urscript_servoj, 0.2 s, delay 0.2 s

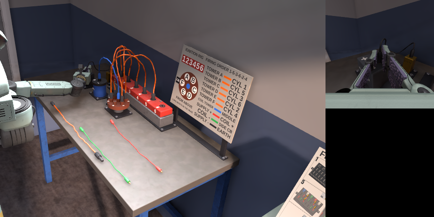R joints -93 88 103 85 14 -51 71, 724 642 105, 56 83 2, 83 -56 2, 12. Torso joints 611. Base. Camera 126 -1114 909, 47 73 -50, 86 -51 7
servoj([-1.6179, 1.5329, 1.8060, 1.4892, 0.2418, -0.8837, 1.2321])
rq_move(230)
set_torso([0.611])
set_base([0.000, 0.000, 0.0000])

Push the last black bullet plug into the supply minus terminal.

servoj([-1.6193, 1.5288, 1.8058, 1.4913, 0.2549, -0.8878, 1.2272])
rq_move(198)
set_base([0.000, 0.000, -0.0001])
